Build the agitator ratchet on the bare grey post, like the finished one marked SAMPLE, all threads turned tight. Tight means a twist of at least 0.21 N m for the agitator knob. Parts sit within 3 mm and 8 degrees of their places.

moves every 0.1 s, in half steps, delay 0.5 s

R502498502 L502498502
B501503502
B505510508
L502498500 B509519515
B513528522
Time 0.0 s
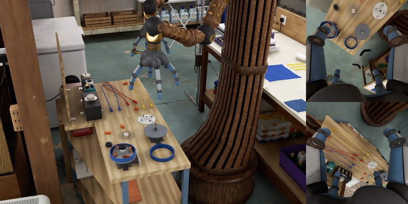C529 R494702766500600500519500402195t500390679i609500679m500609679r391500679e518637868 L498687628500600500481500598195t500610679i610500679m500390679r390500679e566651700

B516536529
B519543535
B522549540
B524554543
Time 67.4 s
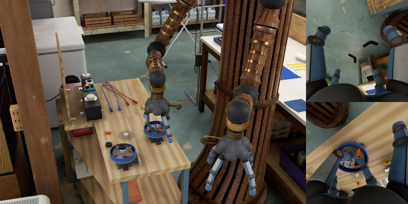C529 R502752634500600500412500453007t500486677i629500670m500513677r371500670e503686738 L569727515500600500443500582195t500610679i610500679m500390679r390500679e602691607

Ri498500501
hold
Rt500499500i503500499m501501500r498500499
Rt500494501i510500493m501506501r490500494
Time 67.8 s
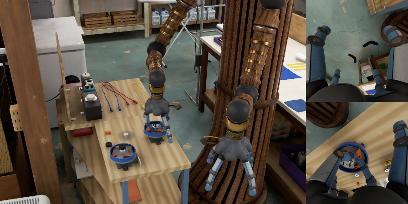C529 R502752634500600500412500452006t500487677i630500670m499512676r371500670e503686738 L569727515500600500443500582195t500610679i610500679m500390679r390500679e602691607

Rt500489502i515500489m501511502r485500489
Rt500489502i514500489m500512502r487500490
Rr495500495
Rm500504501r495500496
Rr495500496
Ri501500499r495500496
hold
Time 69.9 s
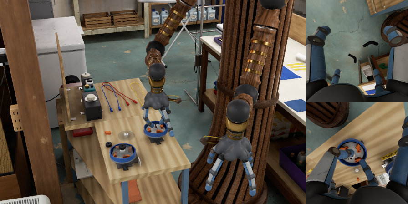C529 R501742634500600500412499452032t500474679i646500657m500526679r356500659e502685738 L569727515500600500443500582195t500610679i610500679m500390679r390500679e602691607

R409526527500504502500e477482512
R409526527500504502500e477482508
R409524527500504502500e476482504
R411524527498506502500e476480500
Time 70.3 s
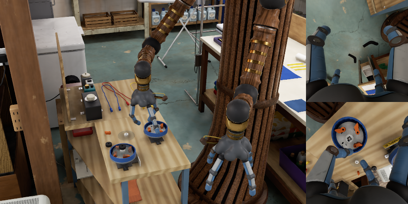C529 R483743638501600500411500455039t500470679i646500657m500529679r356500659e496682741 L569727515500600500443500582195t500610679i610500679m500390679r390500679e602691607

R414524525
R416524525500504502500
R432524522
R451524516
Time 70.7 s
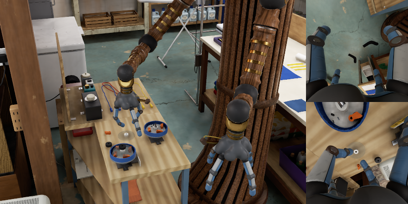C529 R462749644500600501410500457040t500470679i646500657m500530679r356500659e491678744 L569727515500600500443500582195t500610679i610500679m500390679r390500679e602691608

R471522510498502502500
R490518505
R500512502
hold
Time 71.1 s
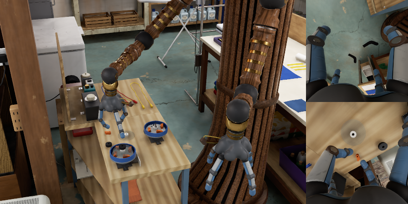C529 R443755649500600501408501460040t500470679i646500657m500530679r356500659e486674744 L569727515500600500443500582195t500610679i610500679m500390679r390500679e602691608

hold
R502498502500500500500
hold
R502500502
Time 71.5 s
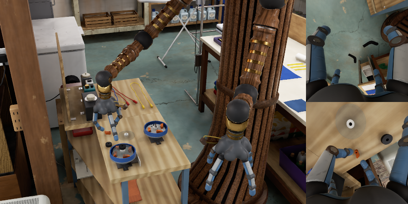C529 R437760651500600500408500461040t500470679i646500657m500530679r356500659e485673742 L569727515500600500443500582195t500610679i610500679m500390679r390500679e602691608

R502506500
R500514500
R500520500
R502522500
R502518502
R500510502
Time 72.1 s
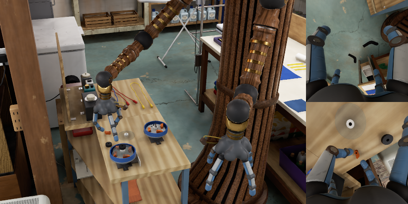C529 R437761651500600500408500461040t500470679i646500657m500530679r356500659e485673742 L569727515500600500443500582195t500610679i610500679m500390679r390500679e602691608

hold
hold
R502498502t500504500m500496500
Rt500505500m500495500
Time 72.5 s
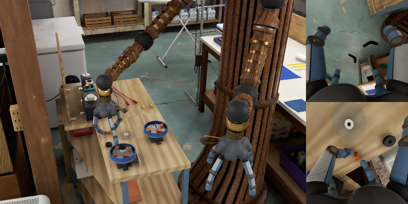C529 R437765650500600500408500461040t500470679i646500657m500530679r356500659e486673740 L569727515500600500443500582195t500610679i610500679m500390679r390500679e602691608

Rt500505500
Rt500505500m500495500
Rt500505500m500495500
Rt500505500m500495500
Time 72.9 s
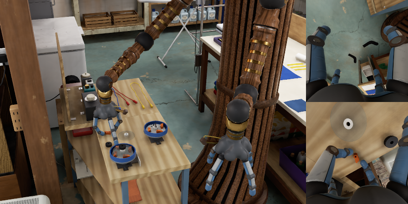C529 R437767650500600500408500461040t500470679i646500657m500530679r356500659e486674740 L569727515500600500443500582195t500610679i610500679m500390679r390500679e602691608

Rt500505500m500495500
Rt500501499m500498499
Rt500503497i496500503m500493496r501500500
Rt500504497i492500506m500492495r505500504
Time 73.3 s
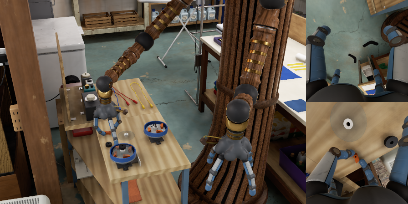C529 R437767650500600500408500461028t500477679i646500657m500524679r356500659e486674740 L569727515500600500443500582195t500610679i610500679m500390679r390500679e602691608

Rt500506497i492500506r507500506
Ri492500506r505500504
Ri493500505r503500502
Rt500505498i493500505m501493497r503500502
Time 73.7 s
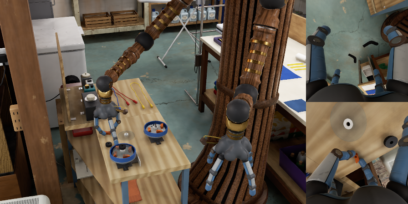C529 R437767650500600500408500461023t500479679i646500658m500522680r356500659e486674740 L569727515500600500443500582195t500610679i610500679m500390679r390500679e602691608

Ri493500505r503500502
Ri493500504r504500503
Ri493500504r504500503
Ri493500504r502500501
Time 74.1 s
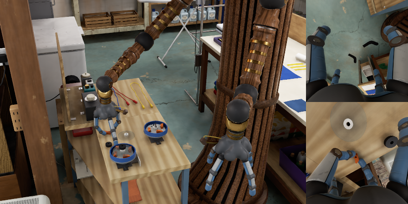C529 R437767650500600500408500461021t500480678i636500665m499521678r365500667e486674740 L569727515500600500443500582195t500610679i610500679m500390679r390500679e602691608

R502498500r499500499
Ri496500503e491492493
R502498502r502500501
hold
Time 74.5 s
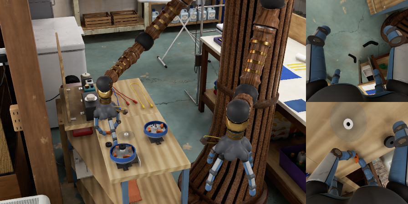C529 R437767650500600500408500461021t500480678i628500670m500521678r368500669e486674740 L569727515500600500443500582195t500610679i610500679m500390679r390500679e602691608

hold
R502490502r504500502
R504478502
R518464503
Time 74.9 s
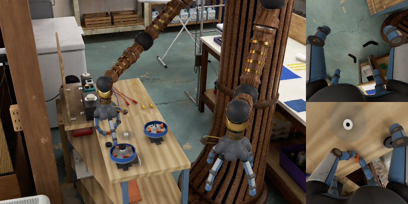C529 R437767650500600500408500461021t500480678i622500674m500521679r369500669e486673740 L569727515500600500443500582195t500610679i610500679m500390679r390500679e602691608

R538452501500496500500r504500502
R564452499500494500500
R584462499500494500500e518516520
R594470500502492498500e521518518
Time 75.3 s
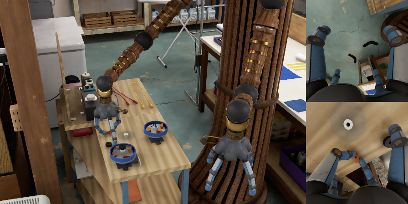C529 R437766650500600500408500461021t500480678i621500675m500521679r373500672e486673740 L569727515500600500443500582195t500610679i610500679m500390679r390500679e602691608

R596470500502492498500e523520512
R596470498502492498500e525520508
R595470498502492498500e524516504
R596470498500492498500e524516502
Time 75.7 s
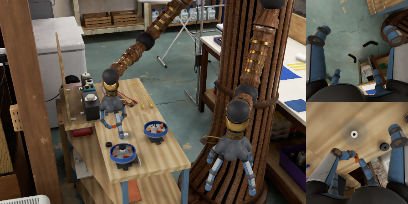C529 R447756650499600499409499459021t500480678i621500675m500521679r378500674e488676745 L569727515500600500443500582195t500610679i610500679m500390679r390500679e602691608

R596470500500492498500e522516500
R590474499502492498500e520514496
R582480499502494498500e519512492
R562498499502496500500e517510493
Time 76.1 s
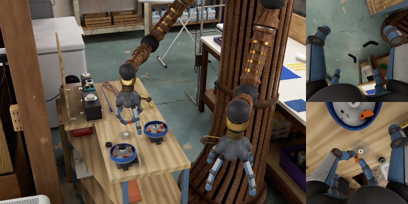C529 R468749649499600500412499453021t500480678i621500675m500521679r378500674e494681750 L569727515500600500443500582195t500610679i610500679m500390679r390500679e602691607

R542520501500496500500e514510495
R522526502500498498500
R508522503
R504512502
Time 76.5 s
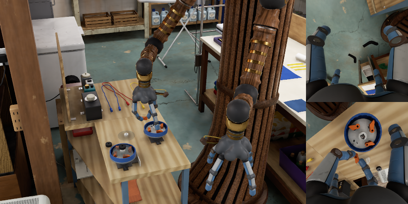C529 R488743648500600499414499448021t500480678i621500675m500521679r378500674e500685752 L569727515500600500443500582195t500610679i610500679m500390679r390500679e602691607

R502504504
hold
hold
R502498502
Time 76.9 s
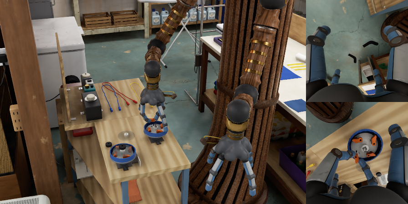C529 R496747648500600500415500447021t500480678i621500675m500521679r378500674e504687752 L569727515500600500443500582195t500610679i610500679m500390679r390500679e602691607

hold
hold
hold
R500500502
R500504500
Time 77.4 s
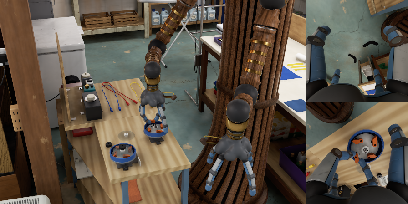C529 R496748648500600500415500447021t500480678i621500675m500521679r378500674e505687752 L569727515500600500443500582195t500610679i610500679m500390679r390500679e602691607

R502506500
R502508500
R502510502
R502510502
R500508502
R500510502
R500508502
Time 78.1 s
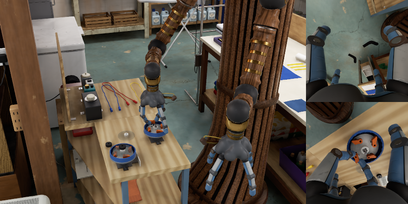C529 R496749647500600500415500447021t500480678i621500675m500521679r378500674e505688751 L569727515500600500443500582195t500610679i610500679m500390679r390500679e602691607

R502504504
R502502504
hold
hold
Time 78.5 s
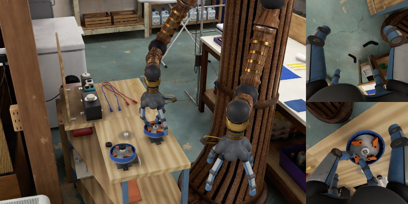C529 R496751647500600500415500447021t500480678i621500675m500521679r378500674e505688751 L569727515500600500443500582195t500610679i610500679m500390679r390500679e602691607

Rt500504498m502494497r501500500
Rt500502499m501497499
Rt500499500m500501500r499500500
Rr499500500
